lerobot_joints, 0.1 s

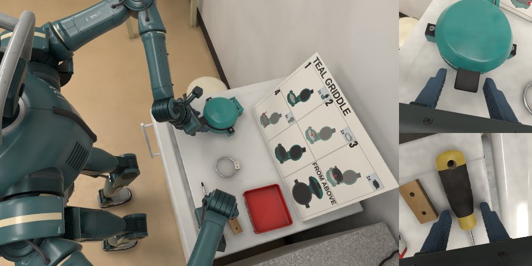R joints 88 53 -102 107 -95 78 -38, 435 -239 866, -1 0 -100, -100 -4 1, 44. L joints 105 17 -119 113 -120 77 -59, 471 70 911, 55 16 -82, 29 -96 1, 56. Torso joints 375. Base. Camera 328 -354 1743, 14 41 -90, 97 -23 4
{"right_j1.pos": 88.2, "right_j2.pos": 53.3, "right_j3.pos": -101.7, "right_j4.pos": 107.3, "right_j5.pos": -94.9, "right_j6.pos": 78.1, "right_j7.pos": -38.0, "right_grip.pos": 40, "left_j1.pos": 105.0, "left_j2.pos": 17.2, "left_j3.pos": -118.5, "left_j4.pos": 113.5, "left_j5.pos": -119.5, "left_j6.pos": 77.2, "left_j7.pos": -59.5, "left_grip.pos": 51, "t1.pos": 374.5, "forward.pos": 0.0, "left.pos": 0.0, "turn_left.pos": 0.0}

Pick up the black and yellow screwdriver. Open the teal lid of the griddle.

{"right_j1.pos": 88.2, "right_j2.pos": 53.3, "right_j3.pos": -101.7, "right_j4.pos": 107.3, "right_j5.pos": -94.9, "right_j6.pos": 78.1, "right_j7.pos": -38.0, "right_grip.pos": 5, "left_j1.pos": 105.0, "left_j2.pos": 17.1, "left_j3.pos": -118.7, "left_j4.pos": 113.6, "left_j5.pos": -119.9, "left_j6.pos": 77.3, "left_j7.pos": -59.2, "left_grip.pos": 29, "t1.pos": 374.6, "forward.pos": -0.1, "left.pos": -0.2, "turn_left.pos": 0.0}
